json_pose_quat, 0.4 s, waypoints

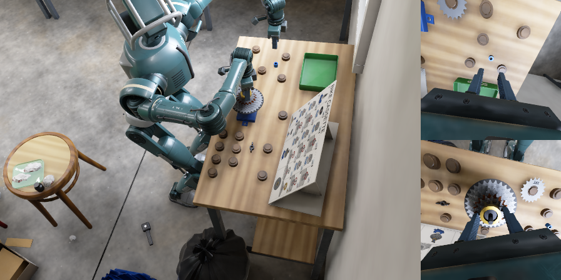R 376 2 138, 0 0 -100, -43 90 0, 52. L 442 279 149, 1 0 -100, -3 100 0, 32. Base. Camera 691 -1012 1462, -25 48 -84, 95 27 -13
{"right": {"position": [0.376, 0.002, 0.138], "rotation": [0.001, 0.220, -0.976, -0.001], "gripper": 0.052}, "left": {"position": [0.442, 0.279, 0.149], "rotation": [0.004, -0.016, 1.000, -0.002], "gripper": 0.032}, "base": [0.000, 0.000, 0.000]}

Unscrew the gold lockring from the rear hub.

{"right": {"position": [0.376, 0.001, 0.139], "rotation": [0.002, -0.243, -0.970, 0.002]}, "left": {"position": [0.442, 0.279, 0.148], "rotation": [0.005, -0.016, 1.000, -0.002]}}
